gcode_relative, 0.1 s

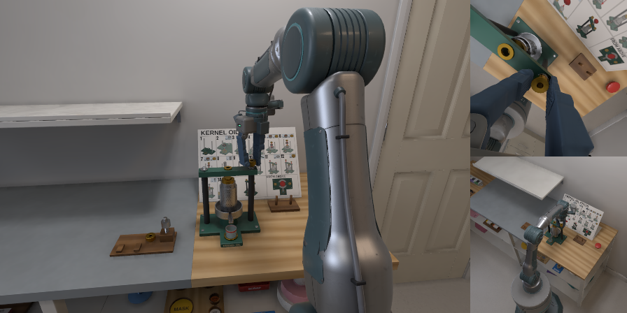R 540 41 229, 0 0 -100, 44 -90 0, 28. Base. Camera -180 167 515, 93 -8 -35, -9 -100 -1

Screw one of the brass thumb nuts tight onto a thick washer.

G91 G1 X0.0 Y0.0 Z0.0 A0.0 B0.0 C-0.8 S19.3
